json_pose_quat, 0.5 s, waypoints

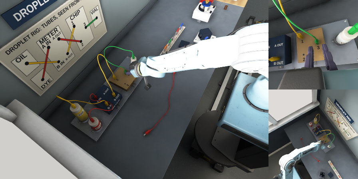R 664 252 923, 75 3 -66, 0 -100 -4, 22. Camera 351 620 1545, 32 -41 -85, -84 -54 -6
{"arm": {"position": [0.664, 0.252, 0.923], "rotation": [0.018, -0.910, 0.008, -0.413], "gripper": 0.022}}

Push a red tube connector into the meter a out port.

{"arm": {"position": [0.590, 0.281, 1.007], "rotation": [0.155, -0.892, 0.269, -0.329]}}
